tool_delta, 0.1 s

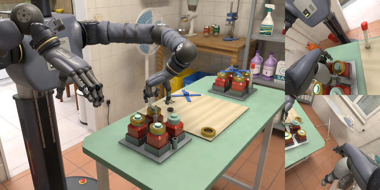R -167 270 625, 0 100 0, 96 0 -28, 96, tips 15 -12 123, 21 106 124, 4 106 125, -13 107 122, -28 104 102. L 50 413 916, 0 100 0, 98 0 -21, 43, tips 15 -7 124, 15 -86 125, 6 -44 74, -10 -40 66, -21 -39 59. Base. Camera 557, 0 39 92, 100 1 0

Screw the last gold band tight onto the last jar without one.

R500500500 L502517500500500475501t500500500i500500500m500500499r500500500l500500500 B500500500
